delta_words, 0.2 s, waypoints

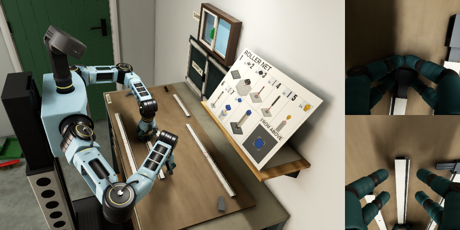R -2 871 773, -9 97 24, -94 0 -34, 37, tips 19 -26 131, 19 27 131, -19 27 131, -19 -27 131. L -93 907 1032, -9 98 18, 89 0 45, 0, tips 19 10 128, 19 -6 127, -19 -19 130, -19 18 130. Base. Camera 937, 3 60 80, 100 -6 0

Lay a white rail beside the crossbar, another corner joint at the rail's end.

R right 7 up 1 near 16 tipaway 3 cw 1 tipleft 1 open 1t500500500i500500500m500500500r500500500 L left 3 down 1 near 2 ccw 3t500499500i500501499m500512496r500488496 B500500500
